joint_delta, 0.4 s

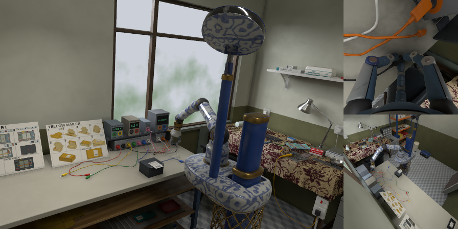R joints 25 65 17 67 -23 35 71, 689 -175 16, 26 -6 -96, 27 -95 13, 12, tips 0 -14 145, 12 7 145, -11 7 145. Torso joints 528. Base. Camera -876 1142 818, 75 -61 -26, -61 -79 9

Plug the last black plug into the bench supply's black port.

R445429377709475168596488t500502499i499499499m504495497 B500500500
